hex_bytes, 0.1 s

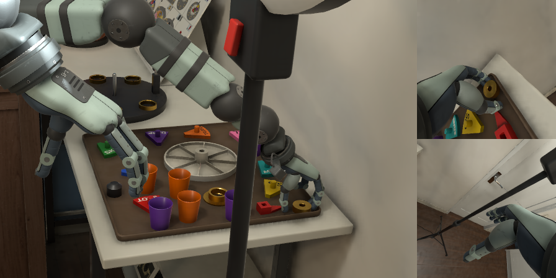R -100 351 618, 0 100 0, 100 0 -10, 81, tips 13 -10 103, 18 89 104, 3 90 105, -11 90 102. L 218 689 1136, 0 100 0, -94 0 -35, 45, tips 13 -10 105, 20 -68 105, 5 -68 105, -9 -33 55. Base. Camera 707, 3 44 90, 100 -6 0

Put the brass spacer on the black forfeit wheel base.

8008008008008008000008008008008008008008008008008008008008008008008008008008A17FF7DA80080081E8008008217FF800800800800800800
